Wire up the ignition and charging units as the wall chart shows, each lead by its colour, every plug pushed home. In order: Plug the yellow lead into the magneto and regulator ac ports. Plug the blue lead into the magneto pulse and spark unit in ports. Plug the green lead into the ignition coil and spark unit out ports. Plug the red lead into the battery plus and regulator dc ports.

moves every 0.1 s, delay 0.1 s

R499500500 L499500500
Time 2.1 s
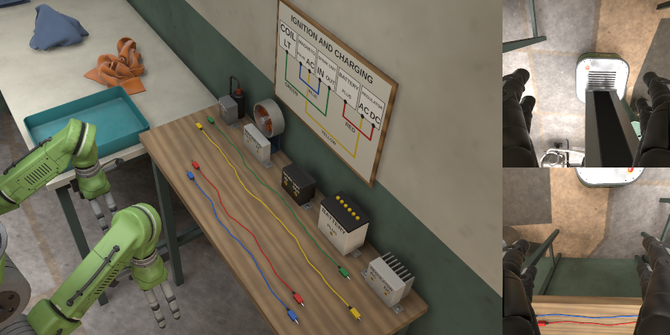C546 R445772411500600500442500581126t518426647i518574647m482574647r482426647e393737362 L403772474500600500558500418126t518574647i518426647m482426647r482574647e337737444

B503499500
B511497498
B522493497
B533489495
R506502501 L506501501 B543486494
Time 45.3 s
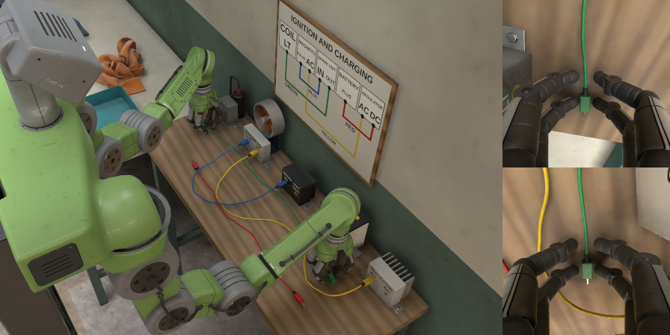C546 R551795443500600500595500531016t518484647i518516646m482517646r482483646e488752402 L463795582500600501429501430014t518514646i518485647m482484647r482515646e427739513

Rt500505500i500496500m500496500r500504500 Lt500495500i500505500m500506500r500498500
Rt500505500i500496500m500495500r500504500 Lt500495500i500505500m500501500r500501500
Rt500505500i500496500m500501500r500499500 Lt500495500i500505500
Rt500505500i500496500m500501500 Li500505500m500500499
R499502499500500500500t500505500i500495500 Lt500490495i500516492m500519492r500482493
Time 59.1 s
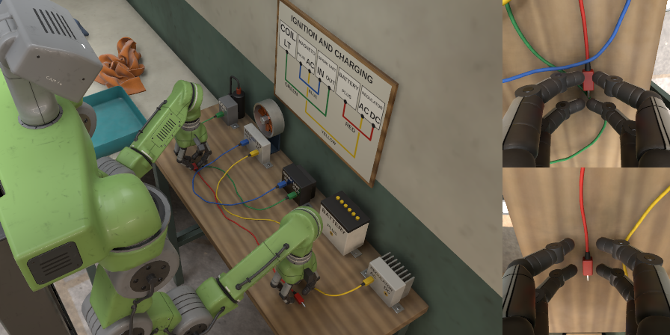C546 R527793428500600500584500554025t519479647i518520647m482520646r482480647e466754387 L457794539500600500410500457011t518516645i518488644m482489644r482511644e413750479

R500503499 L507499483i500494502
R500503500 L506499485i500498501
R500502500 L505500487t500499500m500499500
R499501500 L503502492t500499500
R499501499 L500505497
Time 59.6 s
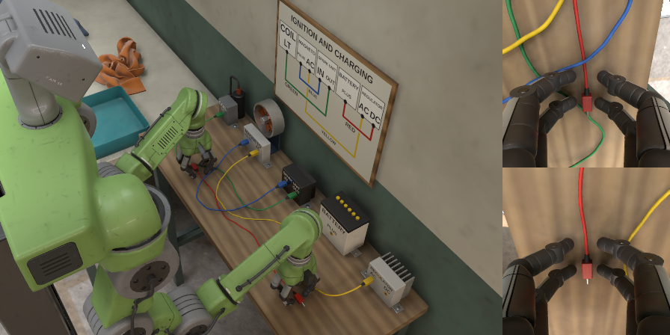C546 R528795428500600500584500554025t519479647i518520647m482521646r482479647e466755387 L460794531500600500410500457023t518519647i518481647m482481647r482519646e412751475

R499502499 L498504503
Rr500499500 L497502506
L497502505
Rr500499500
Rr500499500 L498502501
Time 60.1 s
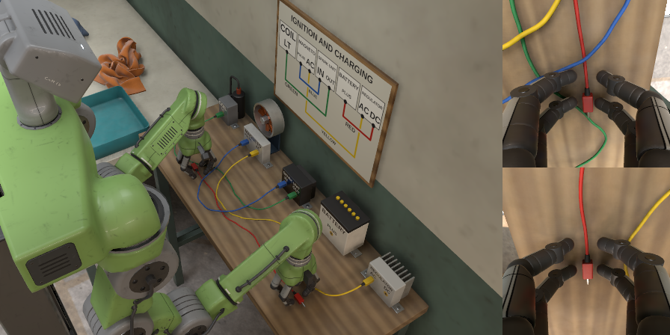C546 R528795428500600500584500554026t519479647i518521647m482521646r482479646e466755387 L460795533500600500410500457021t519519647i518481647m482482646r482519646e412752476

Ri500501500 Li500499500
Rt500503500i500497500m500498500r500502500 Lt500497500i500503500m500502501r500498501
Rt500505500i500495500m500495500r500504500 Lt500495500i500505500m500504501r500496501
Rt500505500 Lt500495500
Rt500505500i500495500m500495500r500504500 Lt500495500i500505500m500506500r500494500
Rt500505500i500495500m500495500r500504500 Lt500495500i500505500m500507500r500494500
Rt500505500i500495500m500495500r500504500 Lt500495500i500505500r500494500
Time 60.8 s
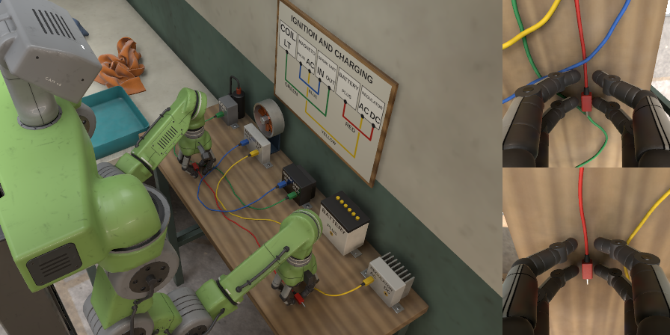C546 R528795428500600500584500554017t519484647i518516647m482516646r482483646e466755387 L460795533500600501409500458011t519513647i518486647m482483647r482515647e412752476

Rt500505500i500495500m500495500r500504500 Lt500495500i500505500m500507499r500497499
Rt500505500i500495500m500498500r500505500 Lt500495500i500505500m500503499r500499499
Rt500505500i500495500m500501500r500499500 Lt500495500i500506500
Rt500505500i500495500r500499500 Lt500494500i500506500m500502499
Rt500501499i500499499m500498499r500502499 Lt500494499i500507499
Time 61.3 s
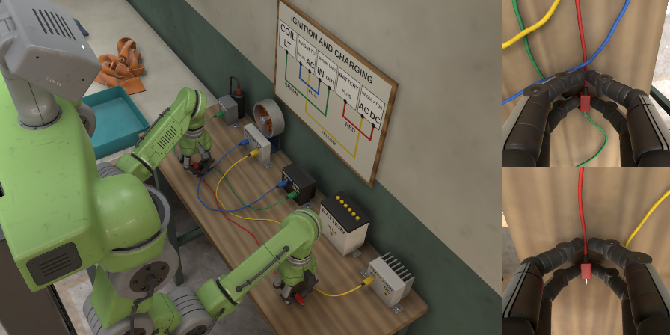C546 R528795428500600500584500554002t519491647i518509647m482514647r482486647e466755387 L460795533500600501409501458000t519506647i518492647m482485648r482513647e412752476

Rt500511495i500484492m500482493r500518493 Lt500497499i500504499m500504499r500497499
Rt500522487i500469481m500467482r500533482 Lt500487493i500520490m500520492r500481492
Rt500528482i500461472m500459473r500541473 Lt500476485i500534478m500534481r500466481
Ri500462472 L498502499t500470479i500543467m500542471r500458471
R499496499 L498498499i500542468
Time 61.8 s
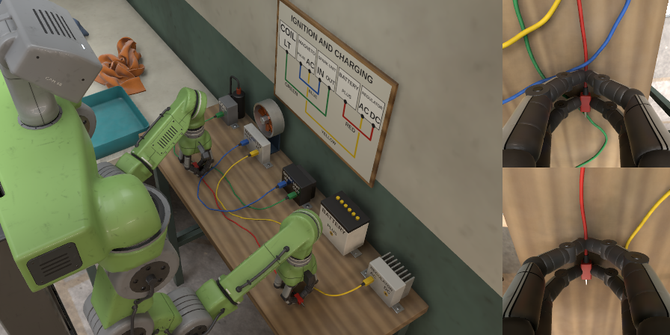C546 R528795428500600500584500554000t519496645i518505645m482511646r482488646e466755387 L460795533500600500410500457000t519503647i518494647m482487647r482511647e412752476

R499491499500499500500 L498492499500501500500
R499484500500493500500 L499484499500507500500
R499480499500487500500 L499480499500513500500
R499480499500483500500 L499480499500517500500
R499484499500482500500 L499484500500518500500
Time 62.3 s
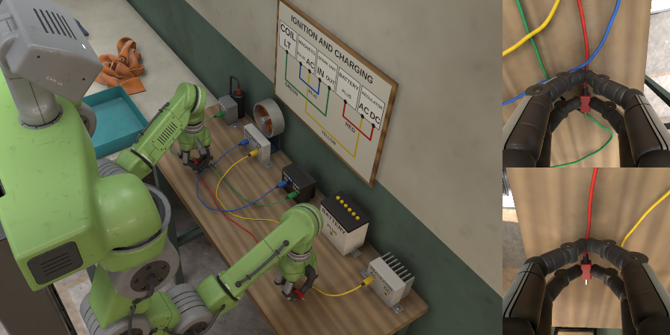C546 R528790428500600500578500562000t519496645i518505646m482511646r482488646e466752388 L460790533500600500406500466000t519503647i518493647m482488647r482511646e412749476

R499490500500488500500 L499490500500512500500
hold
hold
R500500499
hold
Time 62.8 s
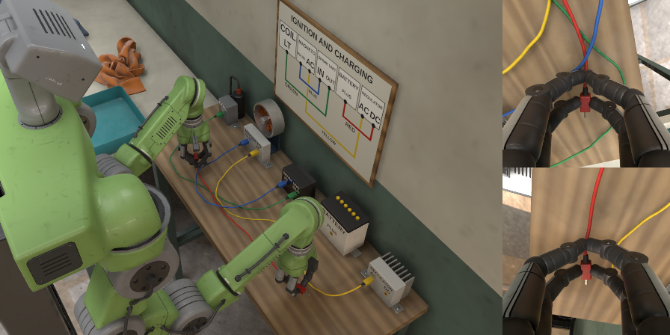C546 R527785428500600500566500575000t519496645i518505645m482511646r482488646e466748388 L460785533500600500401500483000t519503647i518493647m482488647r482511646e412745477

hold
R500499499500499500500 L499500497
R506497496500494500500 L499501486500504500500
R512494493500488499500 L500502472500508500500
R515494491500485499500 L501503460500511500500
R516494491500485500500 L503504451500513501500
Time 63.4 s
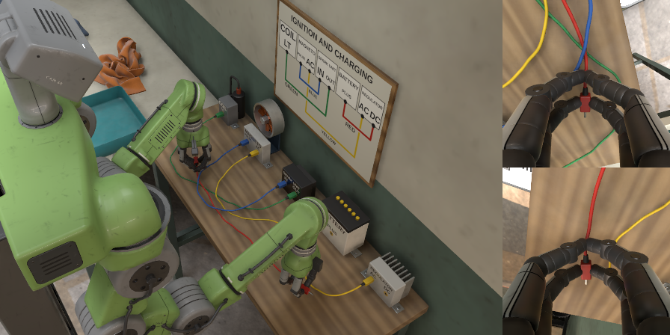C546 R530784427500600500560500580000t519496645i518505646m482511646r482488646e468747388 L460786527500600500401500489000t519503647i518493647m482488647r482511646e410746473

R516495491500485500500 L509504448500515501500
R516495492500485499500 L515503448499516500500
R516496492500485499500 L520502450499516500500e493499493
R516497492500485500500e505497501 L523501451499515500500e499498497
R516497492500485500500 L525500452499515500500e505499500
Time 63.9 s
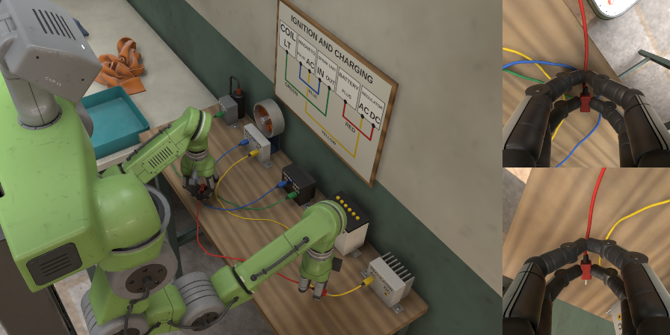C546 R539782422501600500535500594000t519496645i518505645m482511646r482488646e473743389 L466788501499600501401499516000t519503647i518493647m482488647r482511646e403747464

R516498491500484500500e507498501 L527500453499516500500e511500501
R517498491500485499500 L535498460499515499500
R516499491500485499500 L542497467498515499500
R517498492500485499500 L548496473498516500500
R517499493500485500500 L550497476499516500500
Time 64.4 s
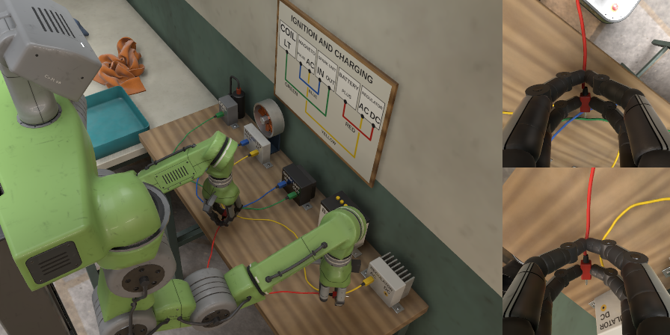C546 R548781418501600500507500600000t519496645i518505645m482511646r482488646e480740390 L484787479499600500409499542000t519503647i518493647m482488647r482511646e412747465

R516500493499485500500 L550496478499515499500
R516501493500485499500 L550496478499515498500
R516501493500485499500 L550495479500516498500
R516502494500485499500 L550495479500516499500
R516504496500485499500 L551496480499516499500
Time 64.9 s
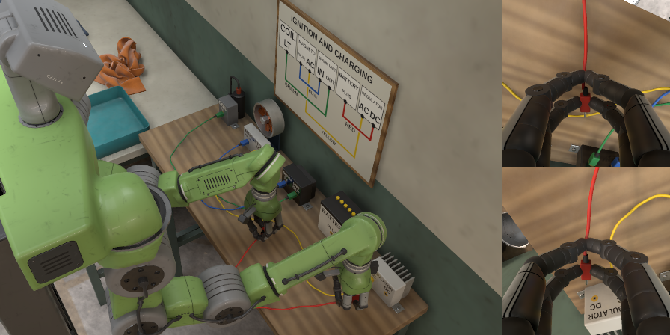C546 R558782414500600500479500598000t519496645i518505645m482511646r482488646e487738390 L510786467498600500426499567000t519503647i518493647m482488647r482511646e436742464

R516506498500485500500 L551497482499515498500
R515507500500484500500 L547499488499514498500
R514508502500485499500 L540502494499512498500
R511509504500490499500 L529505501500508498500
R507508505500495499500 L519505505500504498500
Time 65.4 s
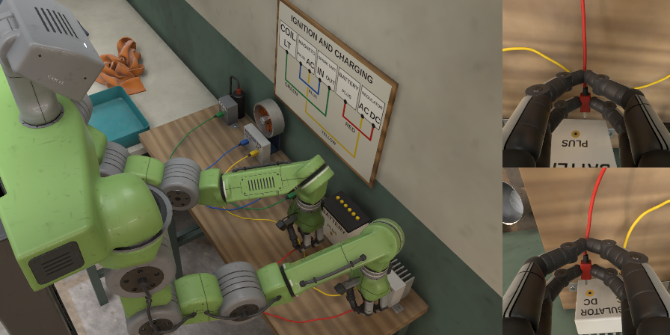C546 R567786413500600500452500588000t519496645i518505645m482511646r482488646e494736391 L536787459497600500446499584000t519502646i518493647m482488647r482511646e460733461

R503504503 L509502506
hold
hold
hold
L499499500
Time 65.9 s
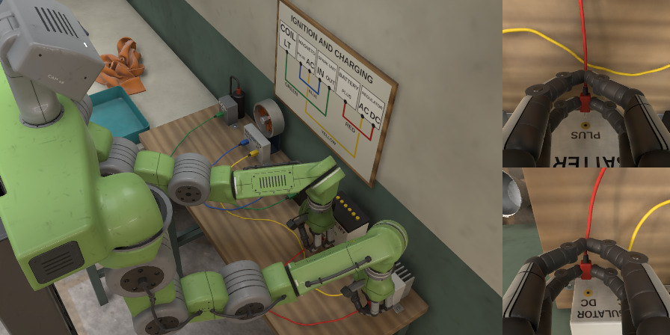C546 R570788415501600500448500585000t519496645i518505646m482511646r482488646e496737392 L541788461499600500449500586000t519502646i518493647m482488647r482511646e464730462

hold
R498498501
hold
hold
hold
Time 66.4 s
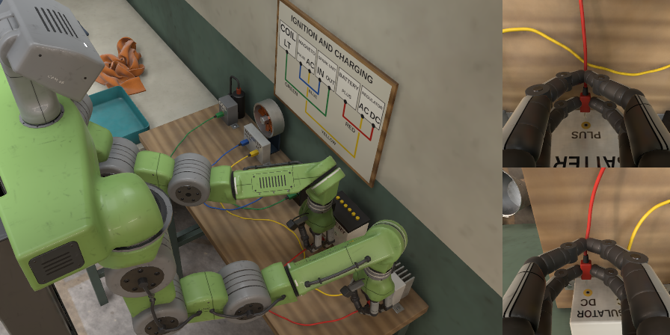C546 R570788415501600500448500586000t519496645i518505646m482511646r482488646e496737392 L541788460499600500448500586000t519502646i518493647m482488647r482511646e464730462

hold
R502499503 L501499502
R505499506500499499500 L503498504
R506499506 L504498505
R505499504 L505498505
R504498503 L504499504
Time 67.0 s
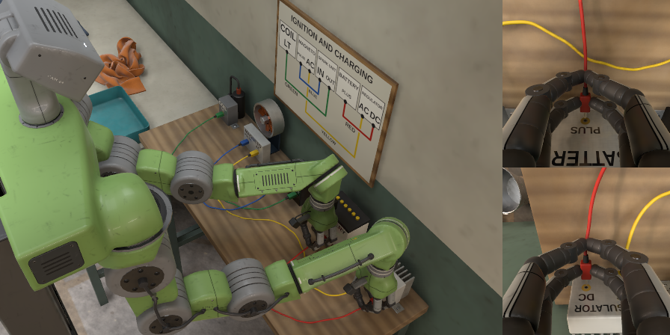C546 R572788417501600500447500585000t519496645i518505646m482511646r482488646e497736393 L543788462499600500448500586000t519502646i518493647m482488647r482511646e466729462

R503499503 L503498503
R504499503501500499500 L502499503
R504499503 L504498504
R505498505 L506498505e508497503
R507498506 L507498506500499499500
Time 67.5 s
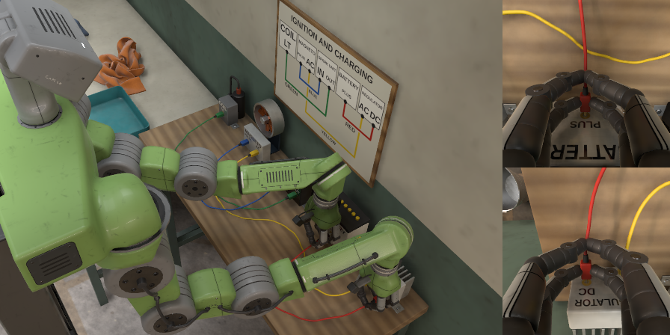C546 R574788418502600501447500585000t519496645i518505646m482511646r482488646e500736394 L545788463499600500449500586000t519502646i518493647m482488647r482511646e469727463

R508500506r500540474 L508499506
R509498506 L509498507500500499500
R510498507 L510499508
R509499506 L510499508m500541472
R508498506 L508499507
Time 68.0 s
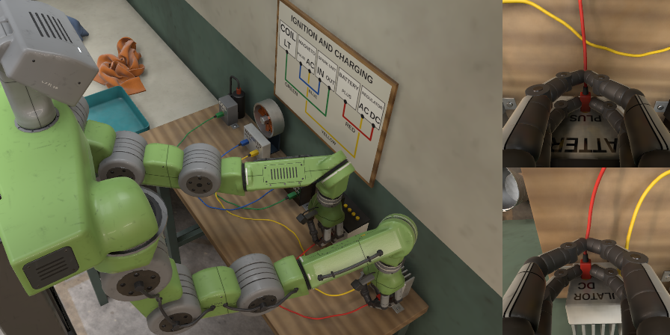C546 R576788419501600501448500585000t519496645i518505646m482511646r482488646e503735395 L547788464498600499448500585000t519502646i518493647m482488646r482511646e472724464

hold
R505499504 L505499504
R501499502 L501499502
R499499501 L499499501
R498499500 L498499500
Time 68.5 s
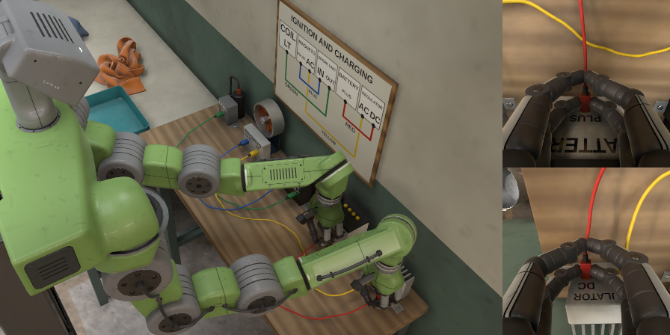C546 R576788419502600501447500585000t519496645i518505646m482511646r482488646e503735395 L547788464499600499448500585000t519502646i518493647m482488646r482511646e471725464

hold
R500498502 L499499502
L500499502
hold
hold
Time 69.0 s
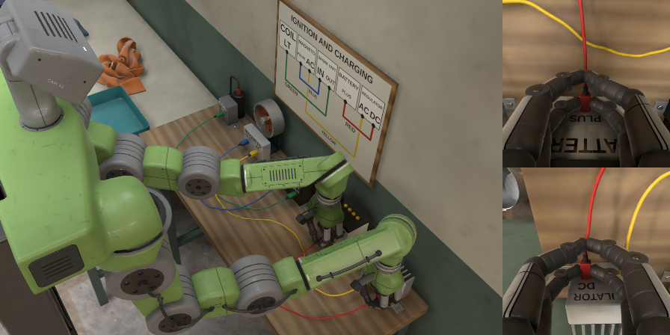C546 R576788419502600501447500585000t519496645i518505646m482511646r482488646e502736395 L547788464499600499448500585000t519502646i518493647m482488646r482511646e470726464

R500499502t500524484i500464473m500462474r500539474 Lt500472481i500542469m500540473r500460473
R501499502t500514491i500476484m500473484r500528484 L500499502t500484489i500529481m500529483r500472483
Rt500492499i500502497m500498497r500503497 Lt500508498i500501495m500504496r500497496
R500499501t500476502i500523501m500517501r500484501 Lt500520500i500479499m500484500r500517500
Rt499475502i500528502m500521501r500481501 Lt500525501i500473500m500481500r500520500
R498497500t499481501i500522502m500520501r500481501 L498497500i500476502m500481501r500521501
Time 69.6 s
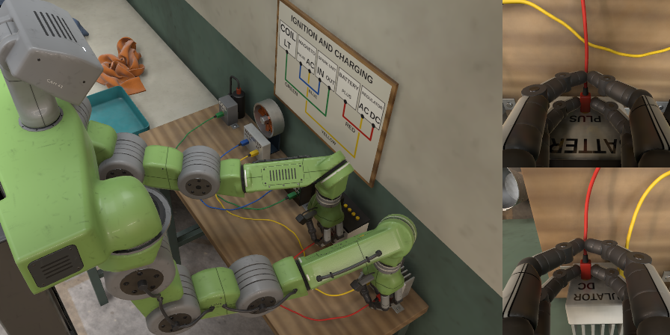C546 R576788419502600501447500585006t519487645i518509644m482514645r482484645e502736395 L547788464499600499448500585004t519511645i518491644m482485645r482514645e470726464

R494491498t500493500m500509500r500492500 L493492497i500489500m500492500r500510500
R489484495t500499500i500502500m500503500 L489484495i500498500m500498500r500504500
R485476492r500501500 L484476492m500501500r500499500
R481471489499500501500m500499500 L480472489
R475470486r500501500 L475472485r500498500
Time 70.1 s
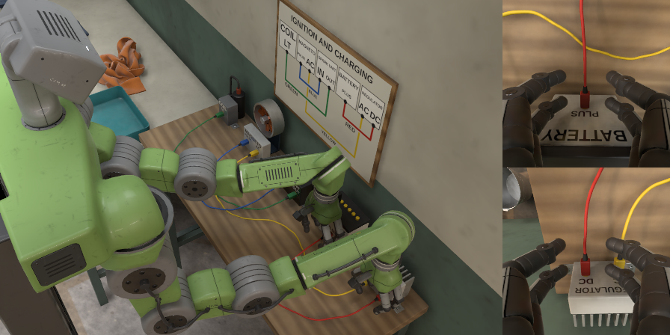C546 R573782417502600501447500585045t518469646i518531646m482531646r482468646e499735393 L544782463500600499448500585045t519530647i518469646m482469646r482532646e467728463

R470474483 L470475482500499501500
R467483481499500502500 L466483481
R467492481 L467492481
R472497484 L472498484500500501500
R479499488 L479500488
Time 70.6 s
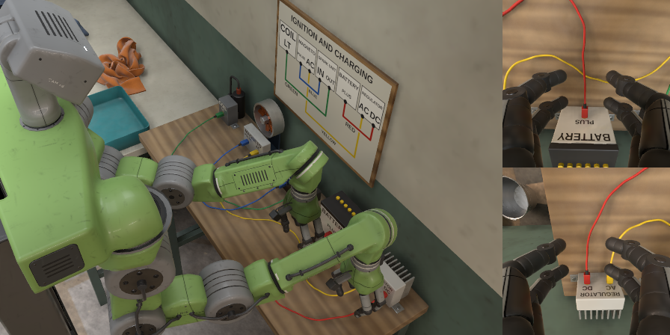C546 R558771408501600501447500585045t518469646i518530646m482531646r482469646e486732388 L529771453501600500447501585045t519530647i518469646m482469646r482531646e455730459

R488500494 L488500494
L496500498
R499500500
L499500500500500500500
hold
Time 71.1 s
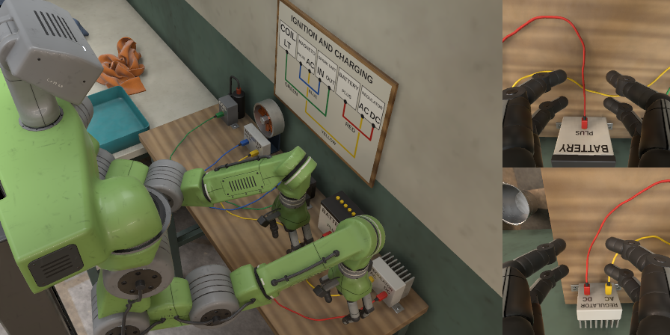C546 R553771405500600500447500585045t518469646i518530646m482531646r482469646e481732386 L524771450500600500447500585045t519530647i518469646m482469646r482531646e451732458

hold
hold
L499499501
hold
hold
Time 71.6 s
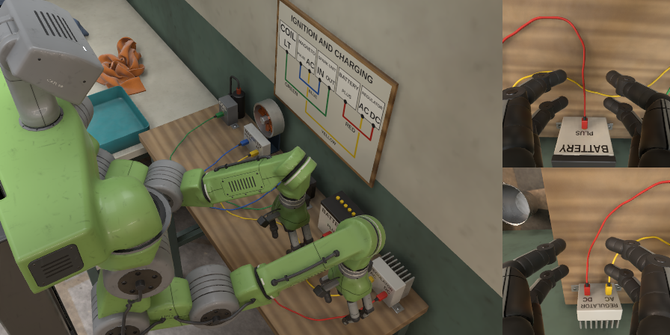C546 R553771405500600500447500585045t518469646i518530646m482531646r482469646e481732386 L524771450500600500447500585045t519530647i518469646m482469646r482531646e450732458

hold
hold
hold
hold
hold
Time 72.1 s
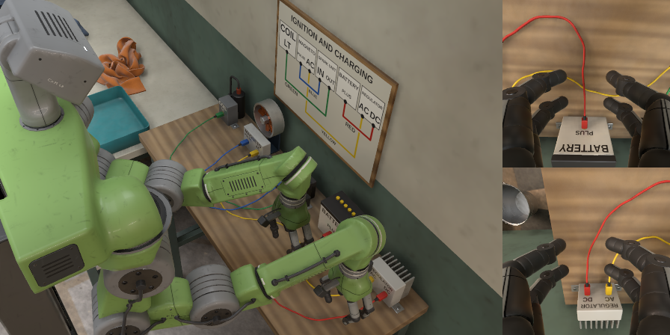C546 R553771405500600500447500585045t518469646i518530646m482531646r482469646e481732386 L524771450500600500447500585045t519530647i518469646m482469646r482531646e451732458

hold
hold
hold
hold
hold
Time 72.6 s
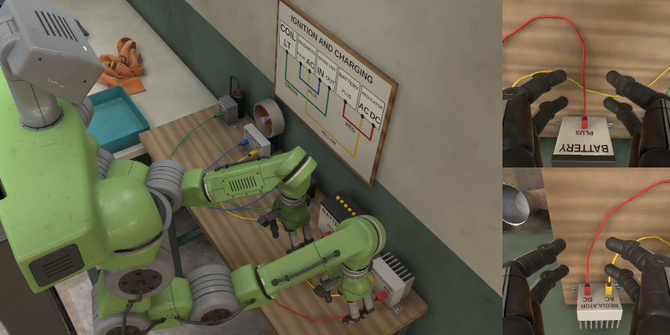C546 R553771405500600500447500585045t518469646i518530646m482531646r482469646e481732386 L524771450500600500447500585045t519530647i518469646m482469646r482531646e451732458

done
